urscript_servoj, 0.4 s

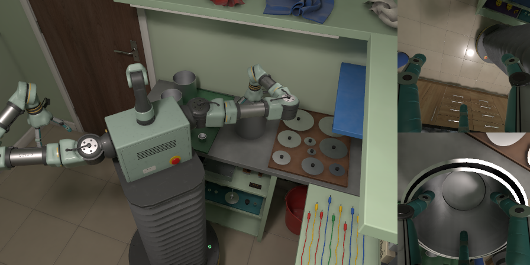R joints 99 112 -104 112 -127 103 19, 213 -595 146, 0 0 -100, -64 77 0, 112, tips 0 -66 147, 53 32 149, -54 32 148. L joints 117 80 -88 132 -118 137 -85, 294 368 333, 0 0 -100, 0 -100 0, 142, tips 0 82 147, 71 -41 147, -71 -41 147. Torso joints 428. Base. Camera -833 151 1351, 62 -26 -74, -42 -91 -3
servoj([1.7210, 1.9528, -1.8224, 1.9498, -2.2241, 1.7916, 0.3234]) # right
rq_move(55) # right
set_thumb([0.000, -0.066, 0.147]) # right
set_index([0.053, 0.032, 0.149]) # right
set_middle([-0.054, 0.032, 0.148]) # right
servoj([2.0447, 1.3954, -1.5441, 2.3092, -2.0654, 2.3873, -1.4921]) # left
rq_move(0) # left
set_thumb([0.000, 0.082, 0.147]) # left
set_index([0.071, -0.041, 0.147]) # left
set_middle([-0.071, -0.041, 0.147]) # left
set_torso([0.428])
set_base([0.000, 0.000, 0.0000])

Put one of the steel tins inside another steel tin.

servoj([1.7312, 1.9455, -1.8972, 1.9375, -2.2126, 1.7079, 0.3625]) # right
rq_move(82) # right
set_thumb([0.000, -0.050, 0.147]) # right
set_index([0.050, 0.028, 0.146]) # right
set_middle([-0.049, 0.028, 0.147]) # right
servoj([2.0448, 1.3946, -1.5440, 2.3093, -2.0651, 2.3871, -1.4909]) # left
set_base([0.000, 0.000, 0.0003])
